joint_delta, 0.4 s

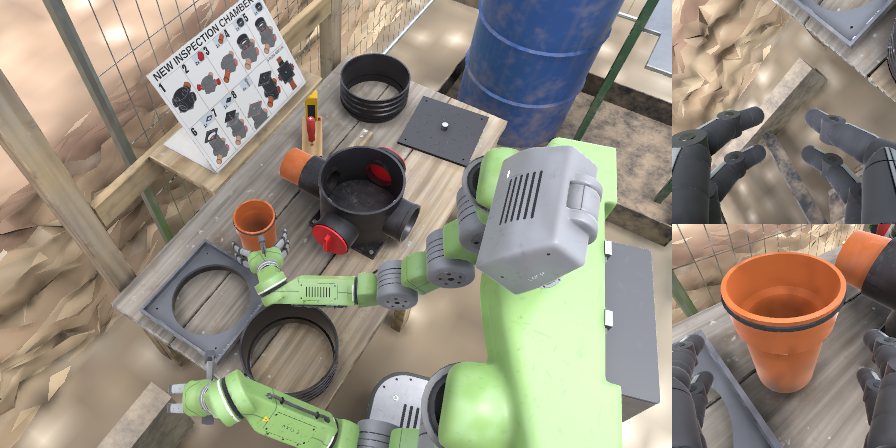R joints -11 14 8 62 -37 -82 -163, 630 -297 154, 46 -73 -50, -85 -53 0, 126, tips 18 -74 147, 18 74 146, -18 74 146, -18 -74 146. L joints 3 -10 48 89 44 -113 58, 592 197 320, 56 -8 -82, -78 -39 -49, 33, tips 18 24 146, 18 -25 147, -18 -24 146, -18 24 147. Torso joints 693. Base. Camera 209 424 1474, 14 -53 -83, -96 -26 0

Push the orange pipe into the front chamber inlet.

R544561463417450583504500t500500500i500500500m500500500r500500500 Lt500500500i500500500m500500500r500499500 B500500500
